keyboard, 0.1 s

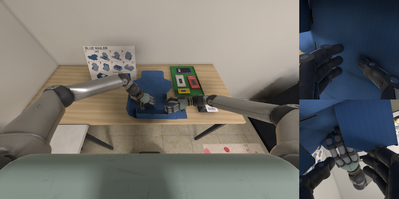R 116 612 368, -97 25 0, -6 -23 -97, 46, tips 0 -32 145, 23 29 146, 0 31 146, -23 31 146. L 9 666 393, 50 87 0, -87 50 4, 23, tips 0 23 146, 23 -18 146, 0 -18 147, -23 -18 147. Base. Head 0 56. Camera 697, 0 83 56, 100 0 0

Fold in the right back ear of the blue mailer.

R> r3 z3 thumb 0 -1 0 index 0 3 1 middle 0 2 0 ring 0 2 0 L> z15 thumb 0 -1 0
